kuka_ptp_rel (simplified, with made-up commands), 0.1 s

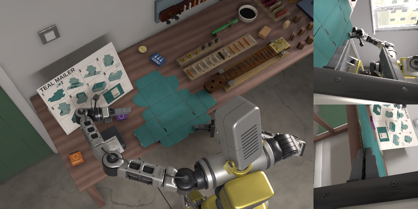R joints 3 38 -46 124 -111 15 -124, 340 22 12, 43 90 -10, 16 3 99, 3. L joints 89 60 -104 50 -4 106 -33, 466 338 175, -12 -98 -16, -34 -11 93, 55. Torso joints 332. Base. Camera -226 448 1638, 42 -15 -90, -33 -94 1

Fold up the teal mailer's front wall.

R: PTP_REL {A1 0.32, A2 -2.14, A3 2.76, A4 1.79, A5 -3.46, A6 7.94, A7 7.97}
R: GRIP(0.0)
L: PTP_REL {A1 0.10, A2 0.02, A3 0.01, A4 0.05, A5 -0.01, A6 -0.01, A7 0.11}
